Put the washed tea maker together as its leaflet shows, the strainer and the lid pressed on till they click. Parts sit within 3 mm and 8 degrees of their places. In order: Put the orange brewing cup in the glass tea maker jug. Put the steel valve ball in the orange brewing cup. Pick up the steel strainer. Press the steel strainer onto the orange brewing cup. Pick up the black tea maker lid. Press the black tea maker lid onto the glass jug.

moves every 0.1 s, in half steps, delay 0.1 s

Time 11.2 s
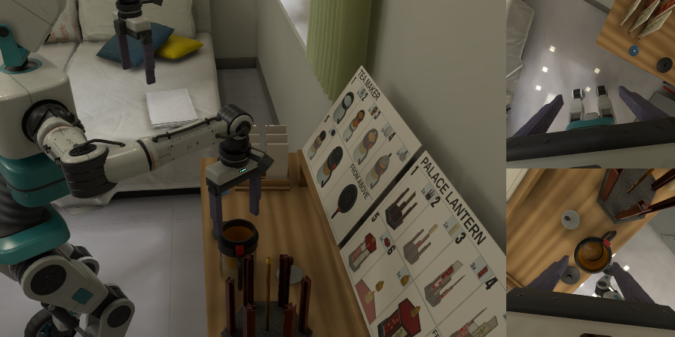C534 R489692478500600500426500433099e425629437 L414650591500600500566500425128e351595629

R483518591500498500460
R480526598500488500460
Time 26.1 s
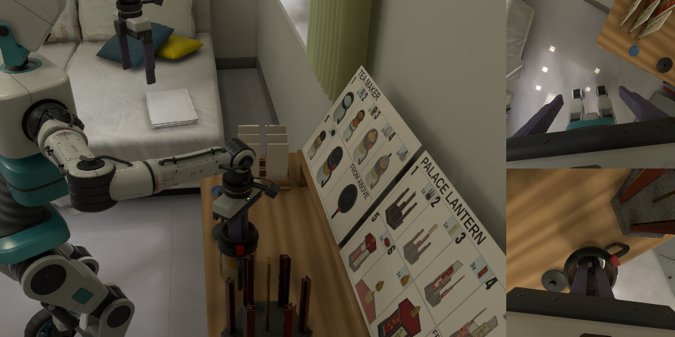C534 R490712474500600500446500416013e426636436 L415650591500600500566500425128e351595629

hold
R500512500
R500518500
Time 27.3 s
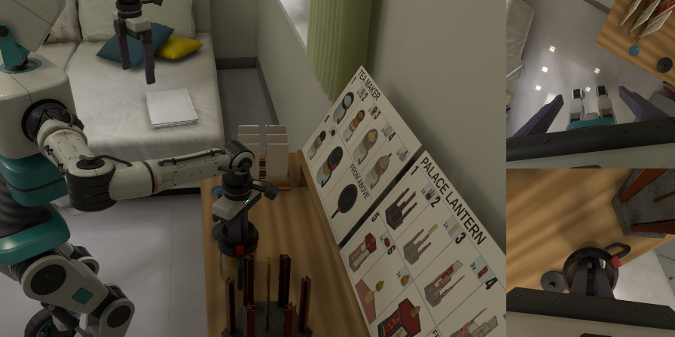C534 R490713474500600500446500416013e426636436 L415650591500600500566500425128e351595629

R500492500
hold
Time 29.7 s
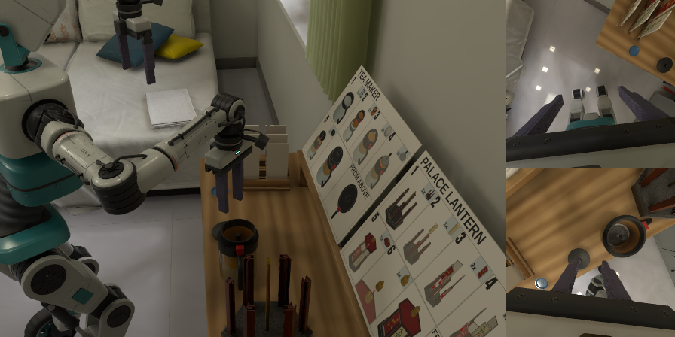C534 R484697499500600500446500416050e437643443 L415650591500600500566500425128e351595629

R488570551
R491564529
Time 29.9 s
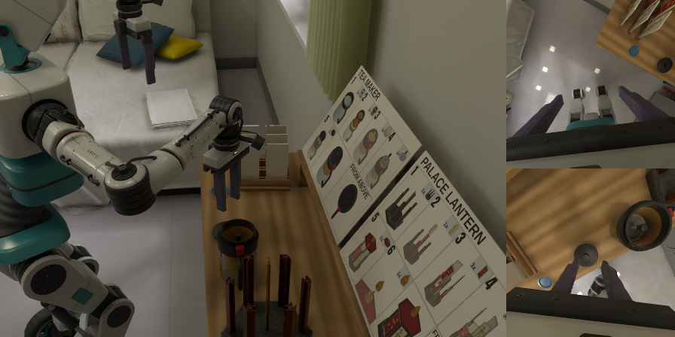C534 R483703507500600500446500416050e440646446 L415650591500600500566500425128e351595629

R497548513
R499526504
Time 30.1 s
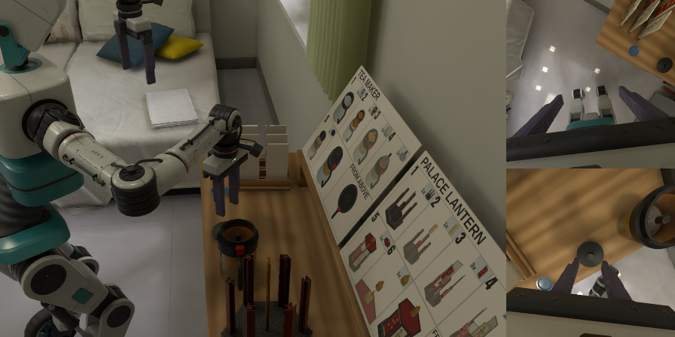C534 R481712511500600500446500416050e442648448 L415650591500600500566500425128e351595629

R500508500500500500500
R499500498
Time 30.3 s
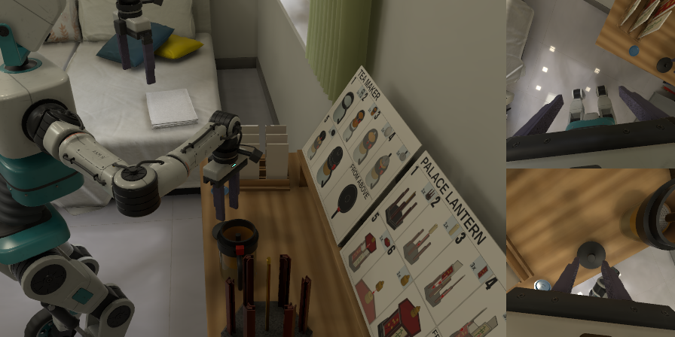C534 R481714512500600500446500416050e442648448 L415650591500600500566500425128e351595629

hold
R500502500
R500516500
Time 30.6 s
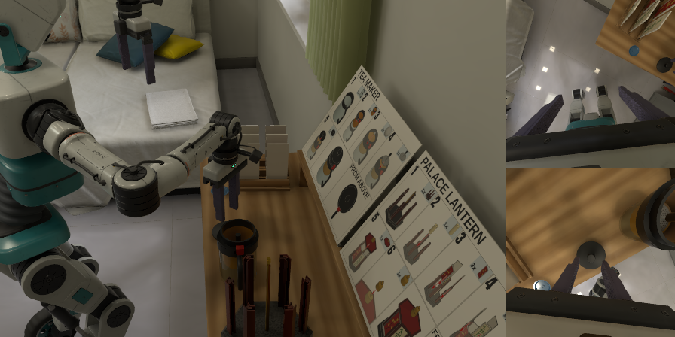C534 R481714512500600500446500416050e442648448 L415650591500600500566500425128e351595629

R499534498
R499546498
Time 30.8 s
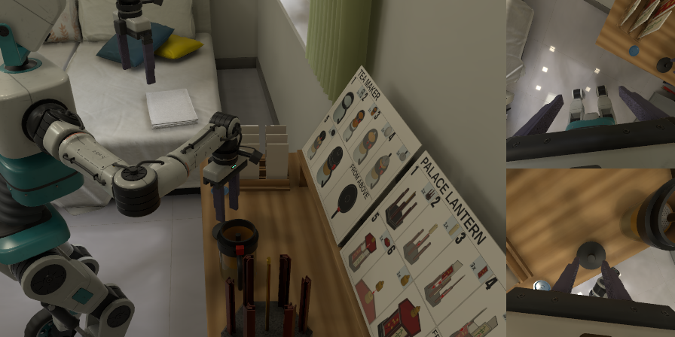C534 R481717512500600500446500416050e442648448 L415650591500600500566500425128e351595629

R499546498
R500538500
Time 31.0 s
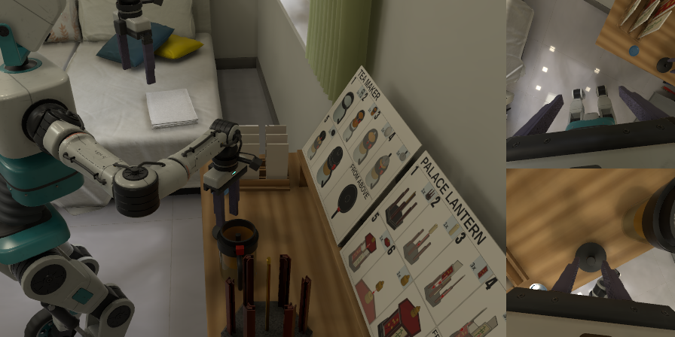C534 R481721511500600500446500416050e442649448 L415650591500600500566500425128e351595629

R500528500
R500516500
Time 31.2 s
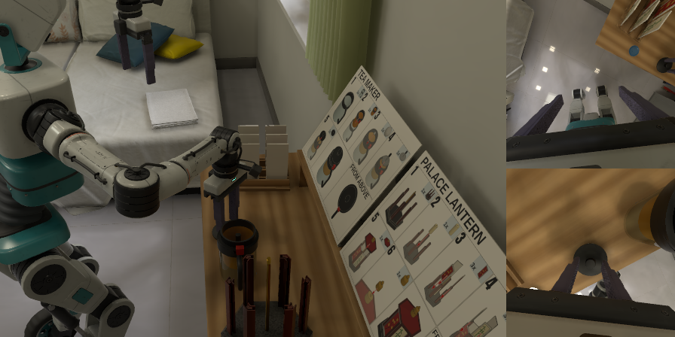C534 R481726511500600500446500416050e442649448 L415650591500600500566500425128e351595629

hold
hold
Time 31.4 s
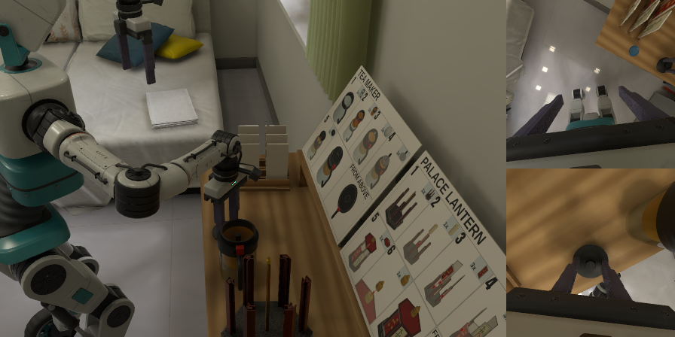C534 R481727511500600500446500416050e442649448 L415650591500600500566500425128e351595629

R500500500500500500460
R500500500500500500460
R500500500500500500460
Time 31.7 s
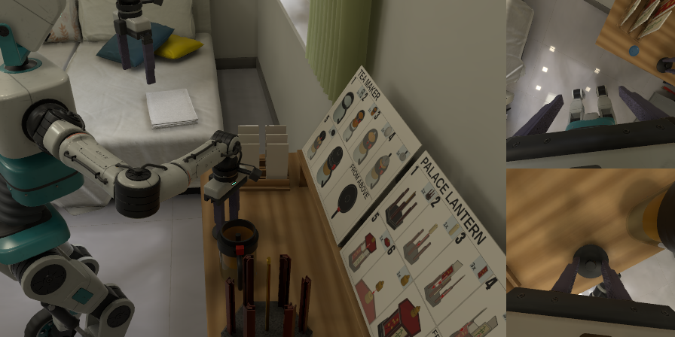C534 R481727511500600500446500416050e442649448 L415650591500600500566500425128e351595629

hold
R500500500500500500467
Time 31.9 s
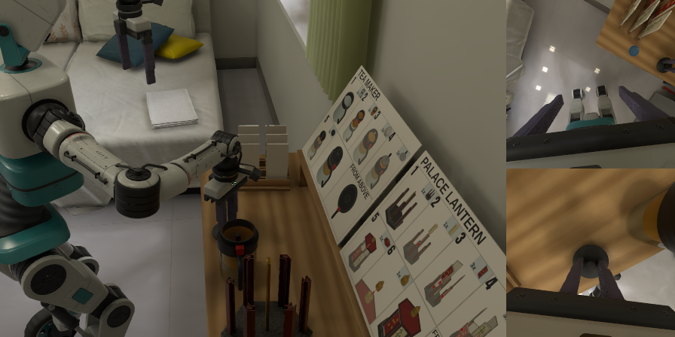C534 R481727511500600500446500416024e442649448 L415650591500600500566500425128e351595629

hold
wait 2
R500478500
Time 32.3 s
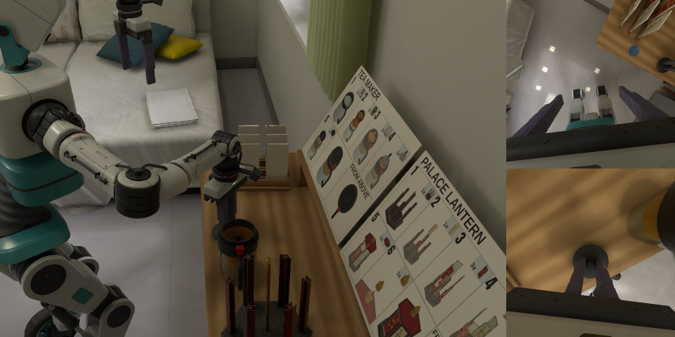C534 R481727511500600500446500416022e442649448 L415650591500600500566500425128e351595629

R500452500
R500426500
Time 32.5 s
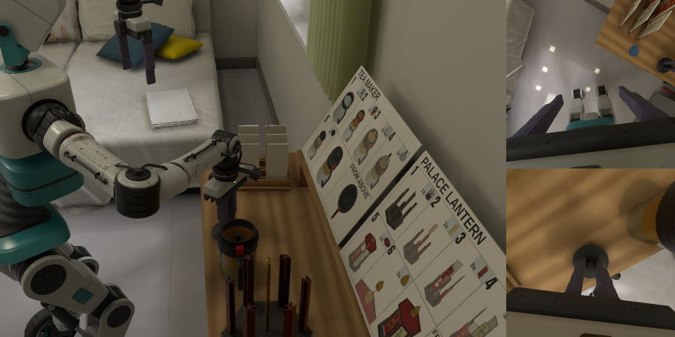C534 R481724511500600500446500416022e442649448 L415650591500600500566500425128e351595629

R500410500
R501402498
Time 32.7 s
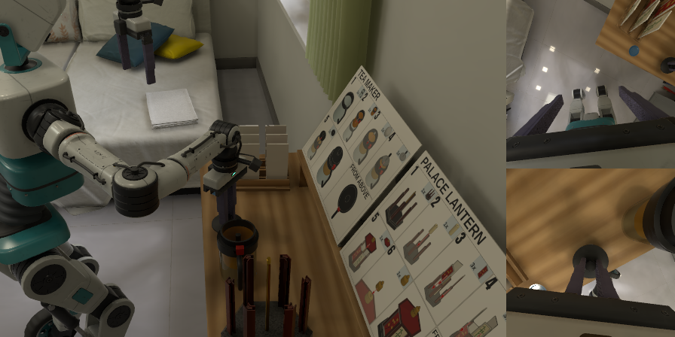C534 R481715511500600500446500416022e441647447 L415650591500600500566500425128e351595629

R502400491
R505402480
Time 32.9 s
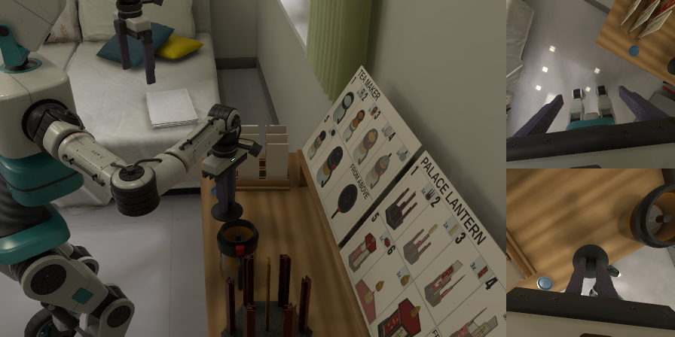C534 R481706511500600500446500416022e442647447 L415650591500600500566500425128e351595629

R508408467
R513428445
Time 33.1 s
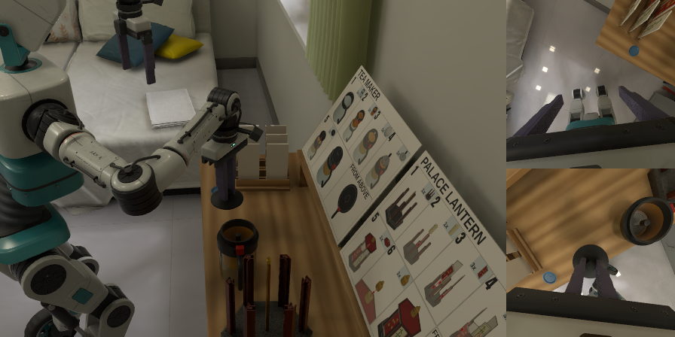C534 R482693508500600501446501416022e442646448 L415650591500600500566500425128e351595629

R519452423
R522478410e462478465
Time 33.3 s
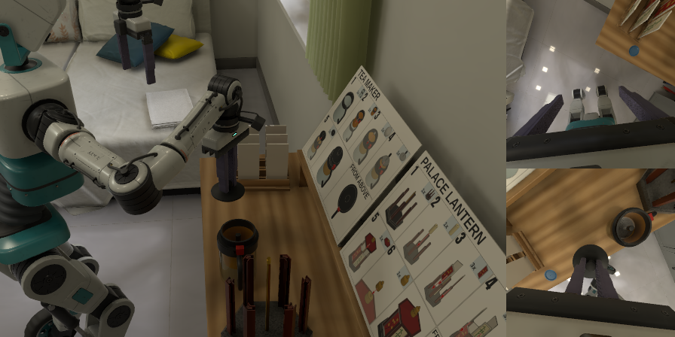C534 R483687503500600500446500416022e441645447 L415650591500600500566500425128e351595629

R522496410
R518502427
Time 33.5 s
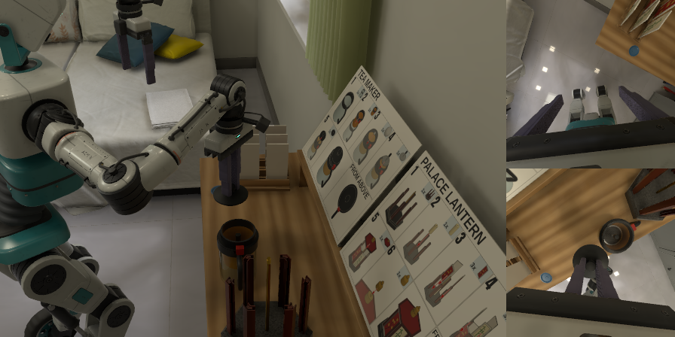C534 R486684493500600500446500416022e436643443 L415650591500600500566500425128e351595629

R513502447
R507502471
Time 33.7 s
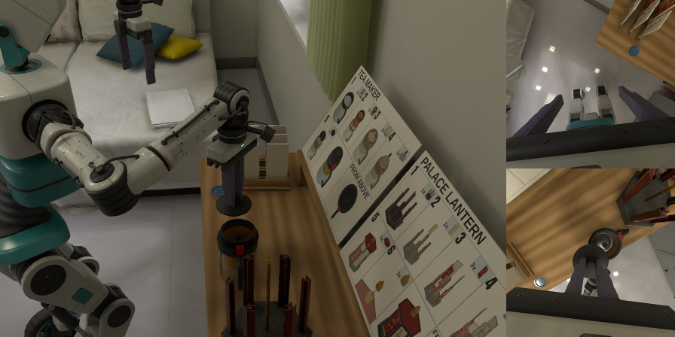C534 R488684484499600501446500416022e432641440 L415650591500600500566500425128e351595629

hold
hold
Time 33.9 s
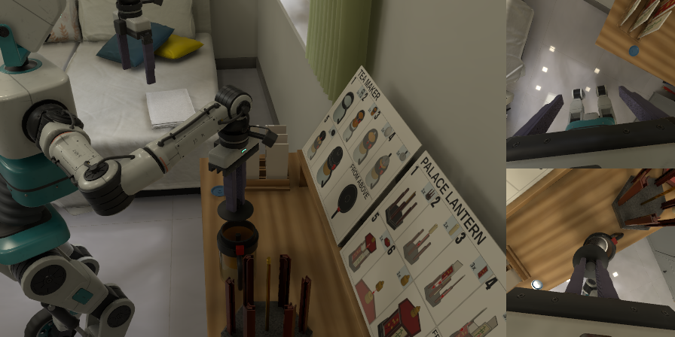C534 R488684481500600500446500416022e431640439 L415650591500600500566500425128e351595629

hold
R504508482
